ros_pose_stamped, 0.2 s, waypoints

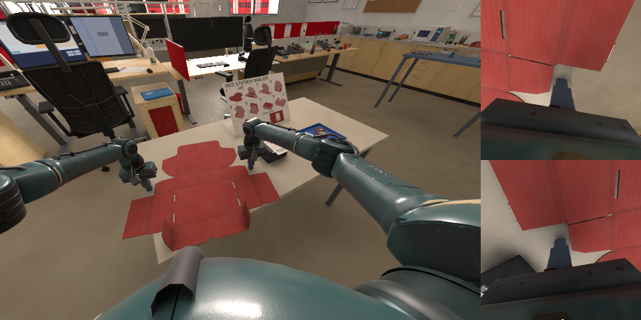R 599 -212 18, -1 0 -100, 1 100 0, 0. L 602 228 14, 0 -1 -100, 1 100 -1, 0. Base. Head -16 43. Camera 110 -23 548, 70 -20 -68, -27 -96 0
right_pose: {position: {x: 0.5992, y: -0.2125, z: 0.0179}, orientation: {x: -0.004, y: -1.000, z: 0.002, w: 0.004}}
right_gripper: {position: 0.0000}
left_pose: {position: {x: 0.6019, y: 0.2283, z: 0.0139}, orientation: {x: -0.006, y: -1.000, z: 0.003, w: 0.002}}
left_gripper: {position: 0.0000}
base: {forward: 0.0000, left: 0.0000, turn_left: 0.000}
head: {pan: -0.278, tilt: 0.750}

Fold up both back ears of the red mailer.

right_pose: {position: {x: 0.5990, y: -0.2093, z: 0.0129}, orientation: {x: -0.004, y: -1.000, z: 0.003, w: 0.000}}
left_pose: {position: {x: 0.6008, y: 0.2244, z: 0.0088}, orientation: {x: -0.006, y: -1.000, z: 0.003, w: 0.001}}
base: {forward: -0.0001, left: -0.0001, turn_left: 0.000}
head: {pan: -0.276, tilt: 0.750}
